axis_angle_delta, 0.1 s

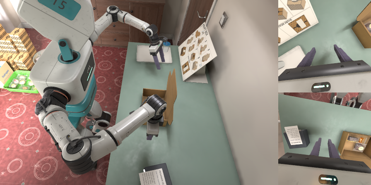R 482 -240 163, 0 0 -100, -3 100 0, 30. L 550 340 110, 37 -16 -91, -36 -93 1, 82. Base. Camera 418 -590 927, -1 62 -78, 100 8 5

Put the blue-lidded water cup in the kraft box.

right position: 0.0 0.0 0.0
left position: 1.1 5.9 0.1; rotation: 0.06 -0.02 1.00 10.5
